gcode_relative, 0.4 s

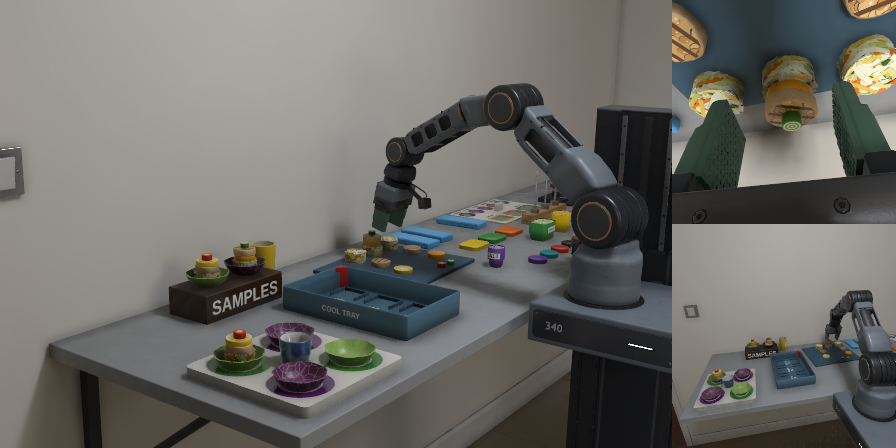R -35 -594 100, 0 -24 -97, 100 0 0, 61. Base. Camera 1761 632 609, -77 -59 -23, -61 79 1

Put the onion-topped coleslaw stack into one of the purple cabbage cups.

G91 G1 X-0.1 Y-17.5 Z-12.0 A-3.8 B-0.1 C0.0 S60.8
